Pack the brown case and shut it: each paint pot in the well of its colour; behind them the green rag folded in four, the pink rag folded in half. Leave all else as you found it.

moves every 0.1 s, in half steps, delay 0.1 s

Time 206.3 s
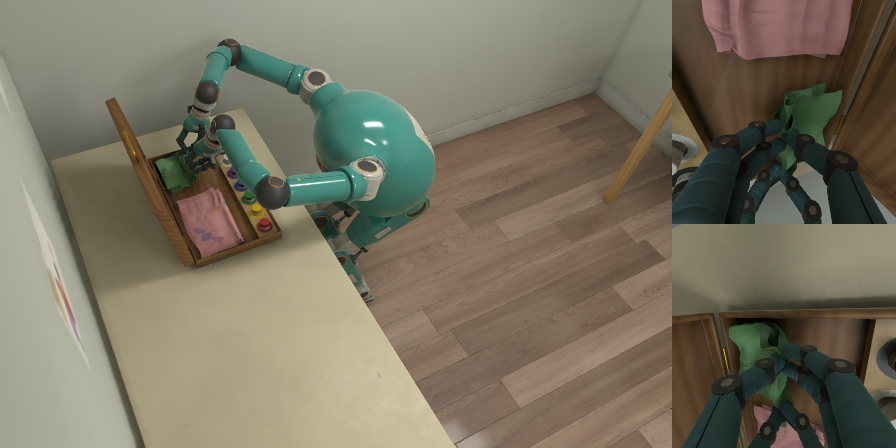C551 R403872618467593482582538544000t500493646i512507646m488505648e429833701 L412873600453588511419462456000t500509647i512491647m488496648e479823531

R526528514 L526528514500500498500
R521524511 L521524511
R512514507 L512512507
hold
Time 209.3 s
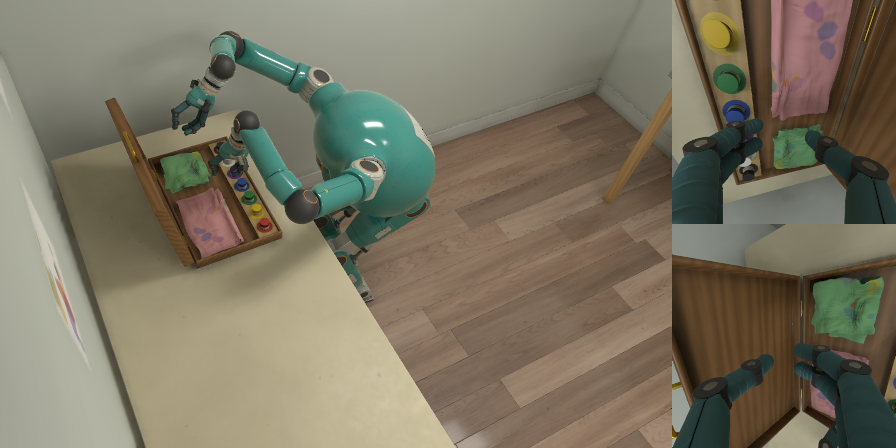C551 R405825596443576469567565536022t500480645i512519646m488519647e433813683 L440851574467594508415474455046t500532645i512469647m488469646e500813512

R487428425485500524500 L561498415496498484500
R487428425485500524500 L561498415497498486500
R488428427485500524500 L563498414497498486500e576506465
R488430427487500524500 L564498416497498486500
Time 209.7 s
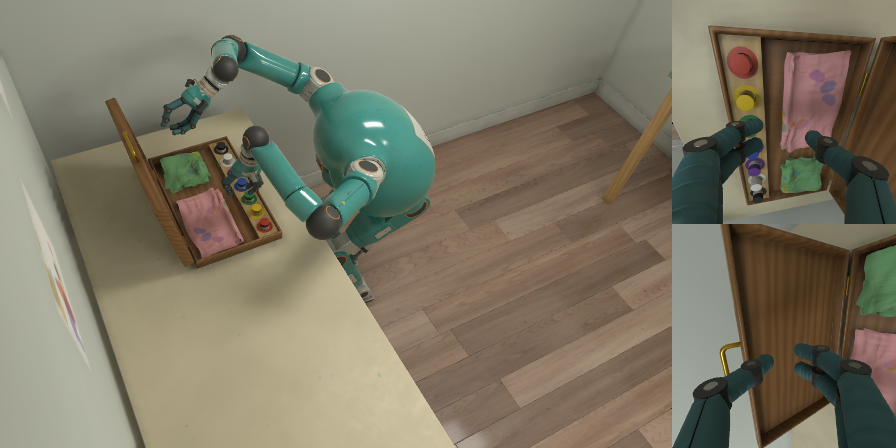C551 R402809579431562463555578529022t500480645i512519646m488519647e436807670 L454851555477597505413481454046t500532645i512469647m488469646e515816502

R486432427487500524500 L562496417497498486500
R480446435489500521500 L561498415498500484500
R471466443492500516500 L561498415499498486500
R465490457494500510500 L560500417497498486500
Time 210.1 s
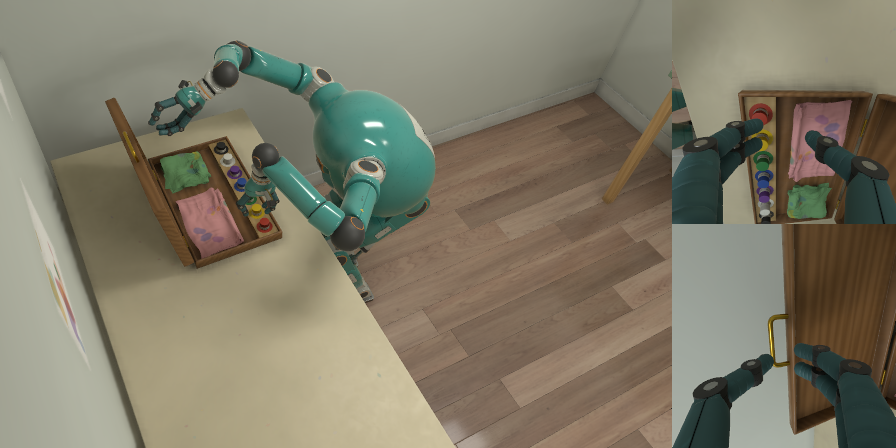C551 R397795564422547459542588522022t500480645i512519646m488519647e442803656 L468851536487599504412490454046t500532645i512469647m488469646e531819496

R466508469 L560498417497498486500
R473512484499498502500 L557498422497498486500
R488506493 L551498432497498488500
L539498449498500490500
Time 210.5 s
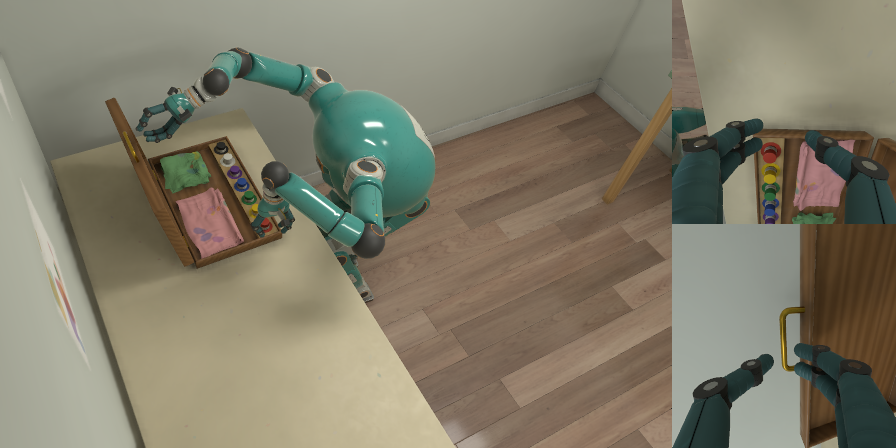C551 R391796559421544457538590521022t500480645i512519646m488519647e443805650 L481850518496600501412497452046t500532645i512469647m488469646e545822493

L526500465
R500502500 L512500483499500496500
hold
L498500500
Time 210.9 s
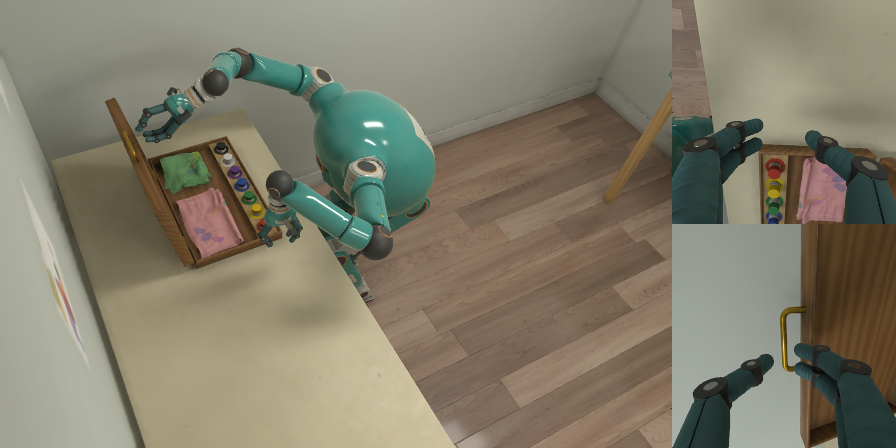C551 R391796558421544457538590521022t500480645i512519646m488519647e443805650 L486850512500600501412500452046t500532645i512469647m488469646e550823493

hold
R498500499t500502500i500498500m500498500
R486506493t500503499m500497499
R474512486t500502500m500499500
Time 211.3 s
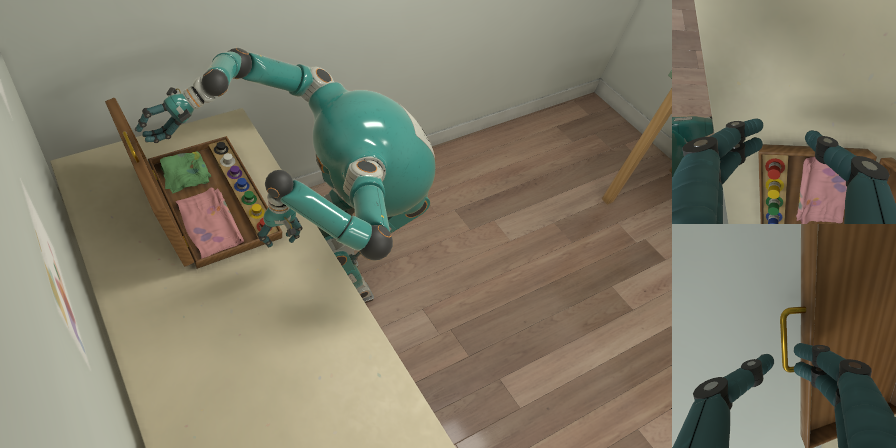C551 R390796558421544457538590521020t500481645i512518646m488518646e443805650 L485850512500600500412500452046t500532645i512469647m488469646e550823493

R467516482t500504499i500497499m500497499
R466516480t500499500i500501500m500501500
R468514481t500502499i500497499m500498499
R474514486t500502501i500497501m500497501
